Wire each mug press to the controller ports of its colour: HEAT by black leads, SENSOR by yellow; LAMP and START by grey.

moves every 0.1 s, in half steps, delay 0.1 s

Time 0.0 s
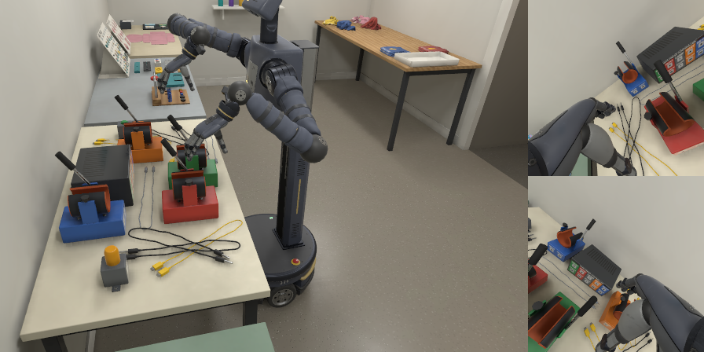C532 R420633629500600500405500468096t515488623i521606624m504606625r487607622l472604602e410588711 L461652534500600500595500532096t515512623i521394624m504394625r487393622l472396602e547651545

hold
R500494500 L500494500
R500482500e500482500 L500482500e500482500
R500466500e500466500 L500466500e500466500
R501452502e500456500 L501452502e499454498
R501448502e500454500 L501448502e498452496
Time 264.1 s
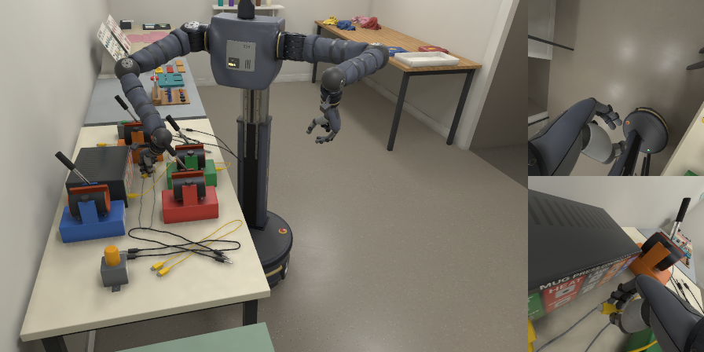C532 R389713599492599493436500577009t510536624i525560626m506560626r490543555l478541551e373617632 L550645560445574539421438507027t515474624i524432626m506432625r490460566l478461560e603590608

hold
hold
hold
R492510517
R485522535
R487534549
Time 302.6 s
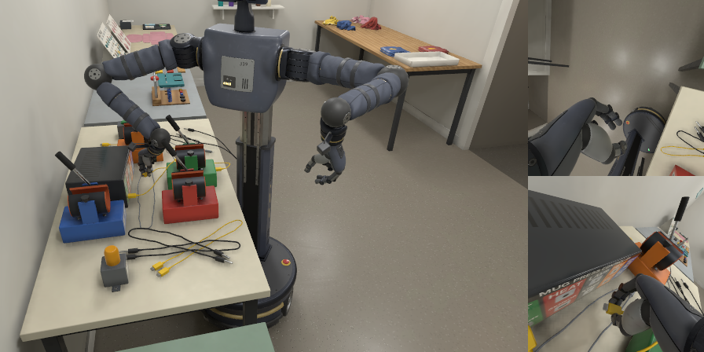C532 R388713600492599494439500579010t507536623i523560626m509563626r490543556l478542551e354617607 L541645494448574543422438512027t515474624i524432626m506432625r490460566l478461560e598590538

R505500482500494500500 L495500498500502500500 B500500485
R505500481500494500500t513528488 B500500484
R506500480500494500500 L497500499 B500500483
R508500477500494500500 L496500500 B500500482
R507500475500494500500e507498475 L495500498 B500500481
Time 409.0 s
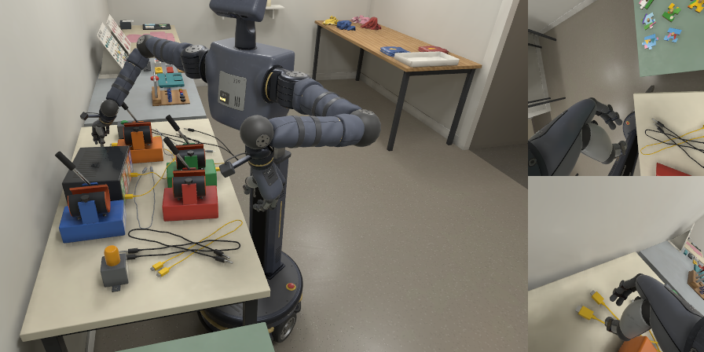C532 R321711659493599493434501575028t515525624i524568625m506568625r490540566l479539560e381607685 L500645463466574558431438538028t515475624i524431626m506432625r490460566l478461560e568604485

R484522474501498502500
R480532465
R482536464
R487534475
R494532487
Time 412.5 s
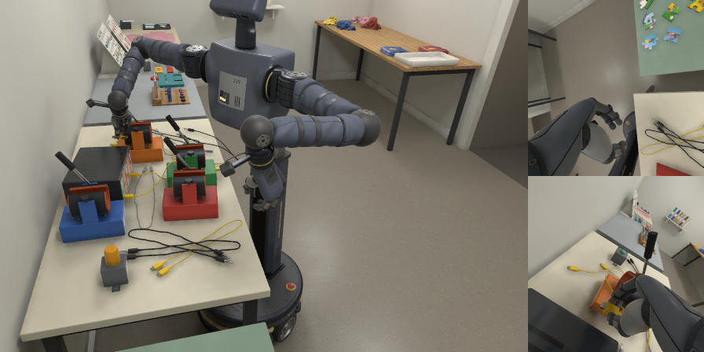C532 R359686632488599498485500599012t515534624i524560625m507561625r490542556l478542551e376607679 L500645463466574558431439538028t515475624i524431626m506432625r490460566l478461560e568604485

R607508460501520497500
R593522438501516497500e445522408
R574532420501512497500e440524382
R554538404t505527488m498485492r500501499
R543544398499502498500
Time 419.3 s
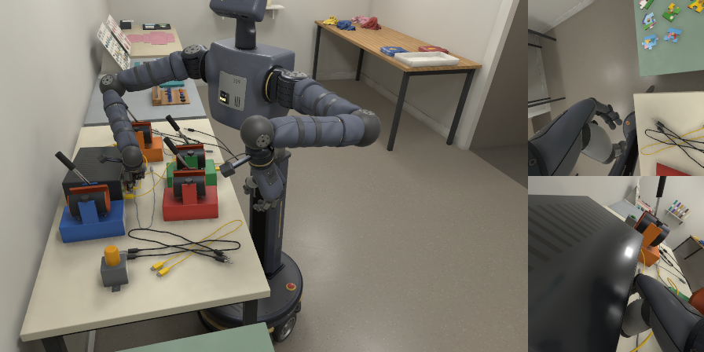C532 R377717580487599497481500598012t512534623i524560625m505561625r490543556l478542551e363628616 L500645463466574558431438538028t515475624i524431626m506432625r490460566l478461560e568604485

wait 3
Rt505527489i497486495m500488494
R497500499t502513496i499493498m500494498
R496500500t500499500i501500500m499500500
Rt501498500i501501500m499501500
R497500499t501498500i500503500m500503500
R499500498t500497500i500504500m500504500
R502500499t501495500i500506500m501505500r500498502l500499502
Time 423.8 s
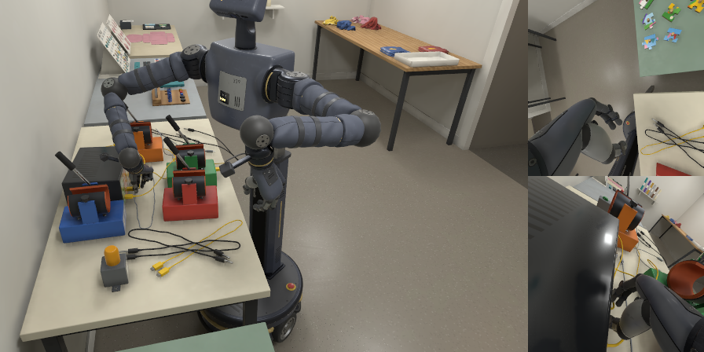C532 R385718581489599501511500599026t515526624i525568625m506567625r490540564l479538557e364631616 L500645463466574558431438538028t515475624i524431626m506432625r490460566l478461560e568604485

hold
Ri500499500m500499500l500501501
hold
R500496500500498500500t500498500i500502500m500501500
R501478502495492498500i500502500m500502500
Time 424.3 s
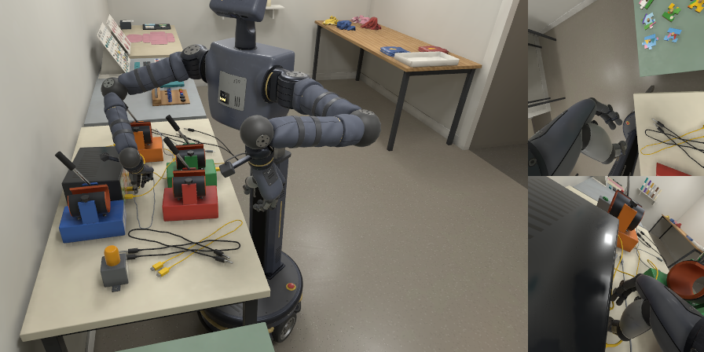C532 R385718581489599501510500599029t515525624i524569625m506569625r490540566l479539559e364631616 L500645463466574558431438538028t515475624i524431626m506432625r490460566l478461560e568604485

R500454504491486493500
R496426506484476489500
R492406508478468485500
R486394508477464482500
R476392506476462480500
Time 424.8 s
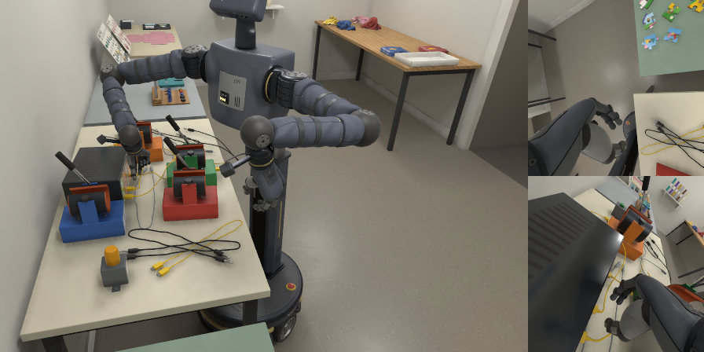C532 R384700581500599486491514599032t515523624i524570625m506571625r490540566l479539559e360622626 L500645463466574558431438538028t515475624i524431626m506432625r490460566l478461560e568604485

R464394503477460477500
R452396499479458476500
R442400497480458474500
R435406496482460473500e513464555
R431408493484460472500
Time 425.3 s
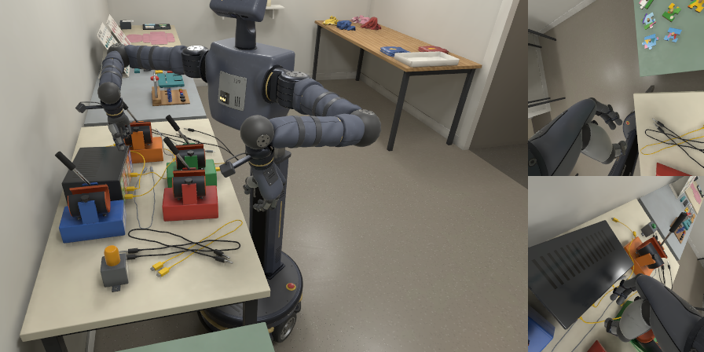C532 R373671581529591471462539584032t515523624i524570625m506571625r490540566l479539559e361608650 L500645463466574558431438538028t515475624i524431626m506432625r490460566l478461560e568604485

R431410493485460471500
R434416494488462472500
R440426493490466476500
R456446493492474482500
R472464495497482488500
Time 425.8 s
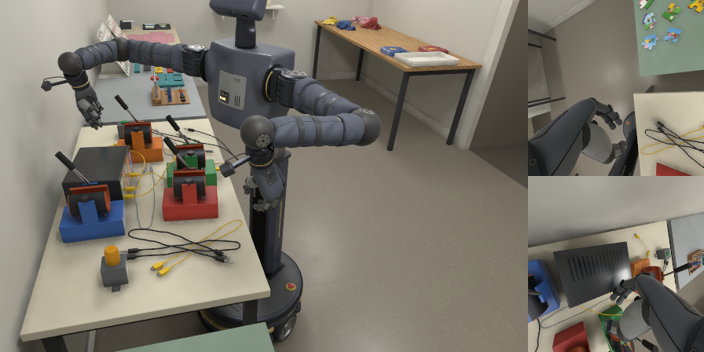C532 R357648579559577476449559563032t515523624i524570625m506571625r490540566l479539559e362603653 L500645463466574558431438538028t515475624i524431626m506432625r490460566l478461560e568603485

R488482498499490494500
hold
hold
R500500500
B499500499
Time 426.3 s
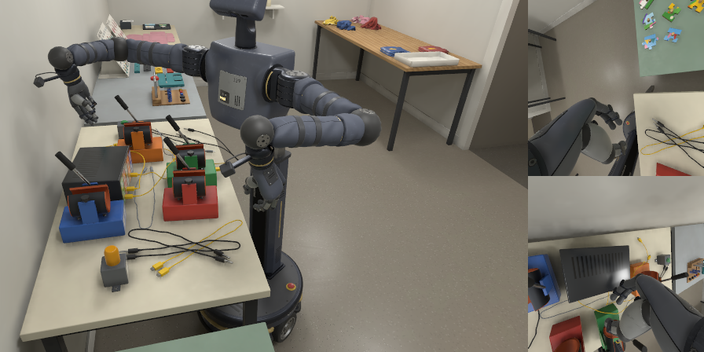C532 R355645579564574479448562559032t515523624i524570625m506571625r490540566l479539559e362602651 L500645463466574558431438538028t515475624i524431626m506432625r490460566l478461560e568603485

B493500493
B480500481
B466501468
R506496515 B454502458
L506492513 B446502451
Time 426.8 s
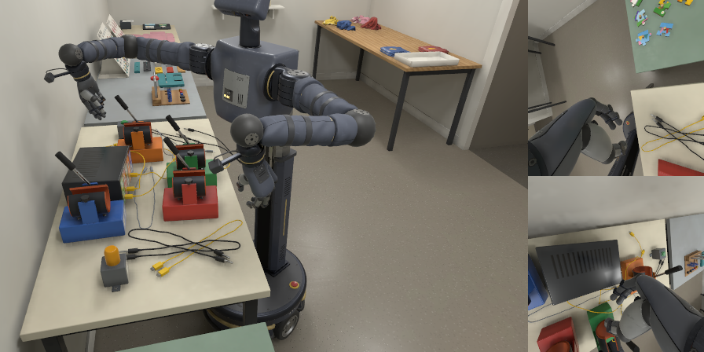C532 R361645602562574474454561564032t515523624i524570625m506571625r490540566l479539559e375602673 L494645472472574561435438544028t515475624i524431626m506432625r490460566l478461560e564603489

L503496507 B440502447
R502498499 B439503444
B442503443
B449502449
B458501460
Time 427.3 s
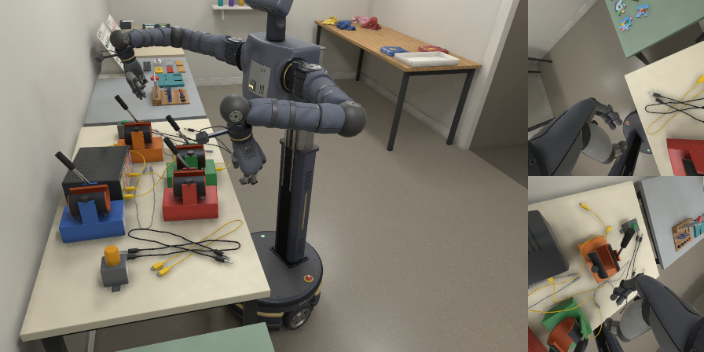C532 R383645649555574462467562571032t515523624i524570625m506571625r490540566l479539559e406602712 L489645497483574565444438556028t515475624i524431626m506432625r490460566l478461560e561603497

R498502494 B469501471
L497504493 B483500483
R495502489 L498504490 B495500497
B501500508
B502500517
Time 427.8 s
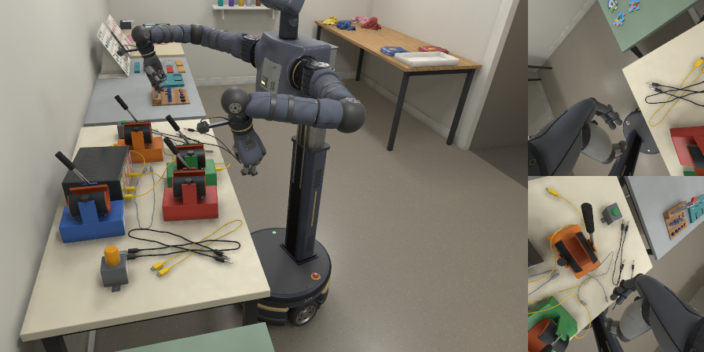C532 R394645664553574458471562573032t515523624i524570625m506571625r490540566l479539559e425602729 L491645505487574566448439559028t515475624i524431626m506432625r490460566l478461560e561603502

B501500526
L506498504 B500500536
R504498500 B499500546
B499500555
L501502497 B500500562
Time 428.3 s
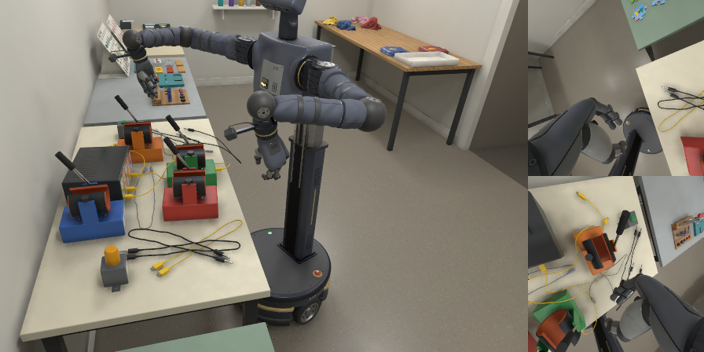C532 R392645642559574467460562568032t515523624i524570625m506571625r490540566l479539559e412602710 L512645500478574563440439551028t515475624i524431626m506432625r490460566l478461560e583603508

R498500496 B500500568
L502500499 B500500573
R503498501 B500500577
B500500579
B500500581
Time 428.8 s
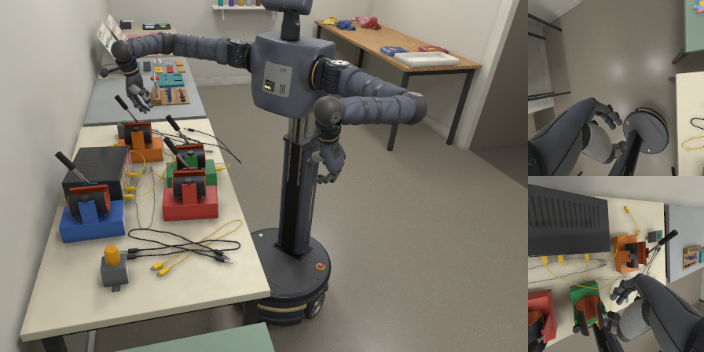C532 R396645606565574483445562557032t515523624i524570625m506571625r490540566l479539559e400602682 L547645498463574556429439534028t515475624i524431626m506432625r490460566l478461560e610603521

B500500582
B500500581
B499500578
B499500574
B500500570
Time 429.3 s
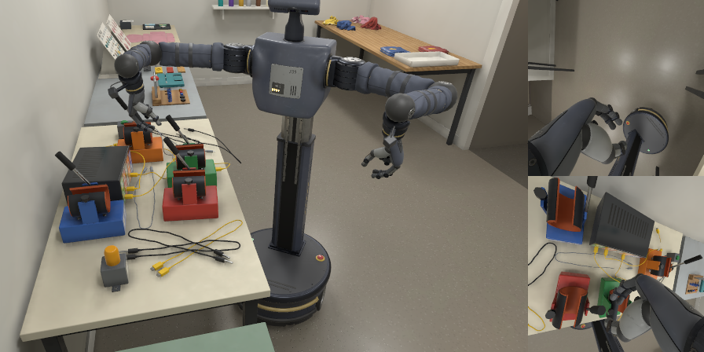C532 R415645563567574505430561536032t515523624i524570625m506571625r490540566l479539559e395602632 L593645509447574541422438510028t515475624i524431626m506432625r490460566l478461560e648603555

B500500564
B500500557
B500500549
L498498501 B500500541
B500500531
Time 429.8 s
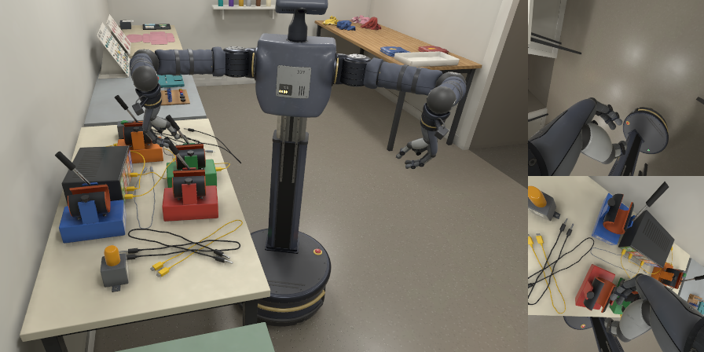C532 R432645541565574517424561522032t515523624i524570625m506571625r490540566l479539559e399602607 L617645522440574530421438494028t515475624i524431626m506432625r490460566l478461560e661603576

R497500503 L497498499 B500500522
B500500512
R496500502 L495500498 B501500502
B506500490
B514500478
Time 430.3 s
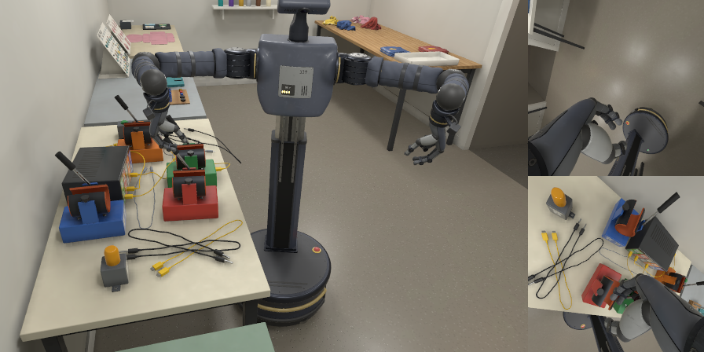C532 R437645536564574521423561518032t515523624i524570625m506571625r490540566l479539559e401602597 L623645526438574527422438490028t515475624i524431626m506432625r490460566l478461560e665603585

R497502497 B522500465
B529499454
L497502493 B536498444
L494500496 B541498437
R496502502 B546497431
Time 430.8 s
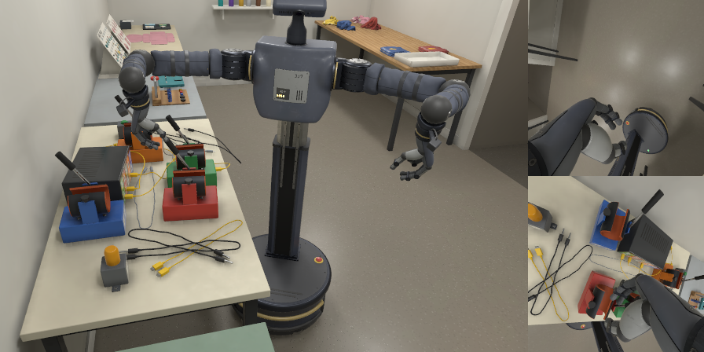C532 R420645538566574510427561529032t515523624i524570625m506571625r490540566l479539559e395602603 L602645499443574536421438503028t515475624i524431626m506432625r490460566l478461560e655603555

B549497425
L497500499 B551496422
B552496421
B553496420
B552496423
